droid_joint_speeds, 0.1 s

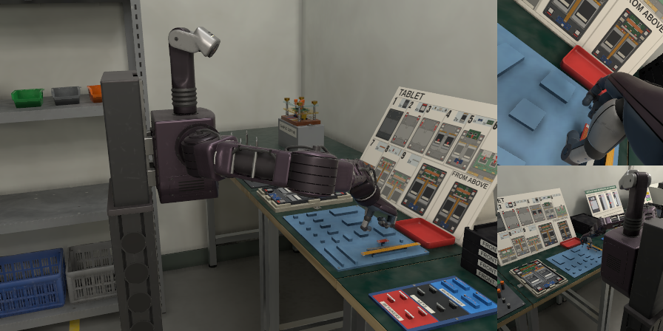R joints 98 61 -113 114 56 -48 66, 512 -203 32, -1 11 -99, 100 7 0, 25, tips 13 14 91, 13 65 92, 5 37 62, -8 33 55, -18 33 50. Torso joints 544. Base. Camera -90 -1266 565, 23 93 -28, 97 -24 -2

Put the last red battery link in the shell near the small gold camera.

[0.36, 0.05, -0.52, -0.09, 0.05, 0.31, -0.07, 0.69, 0.000, 0.000, 0.000, 0.000, 0.000, 0.000, 0.000, 0.000, 0.000, 0.000, 0.000, 0.000, 0.000, 0.000, 0.000, -0.027, 0.000, 0.000, 0.00]
